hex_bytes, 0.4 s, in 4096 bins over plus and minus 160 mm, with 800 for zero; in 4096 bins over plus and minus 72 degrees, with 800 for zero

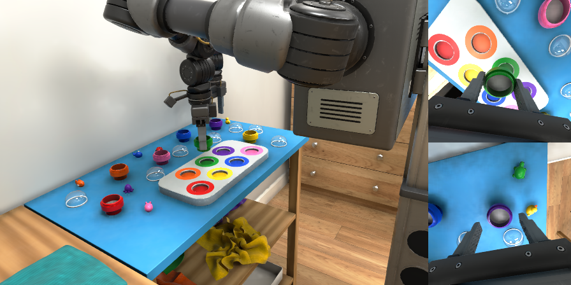R -21 410 1281, 0 100 1, 57 0 82, 72. L -55 377 916, 0 100 0, -2 0 100, 55. Base. Camera 475, -2 39 92, 100 6 0

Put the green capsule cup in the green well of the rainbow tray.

7FD7FB7FC8008008005827BC8AD80480780B880894800800800
